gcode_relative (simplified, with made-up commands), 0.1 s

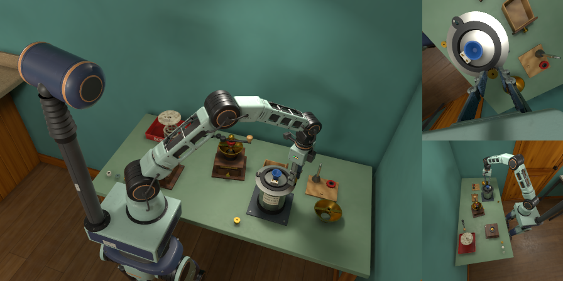R 380 -478 212, -1 1 -100, 94 -34 -1, 34. Base. Camera -604 -461 1274, 69 24 -68, 33 -94 1

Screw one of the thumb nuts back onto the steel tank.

G91 G1 X0.2 Y-0.7 Z-0.2 A0.3 B-0.1 C10.2 S17.5
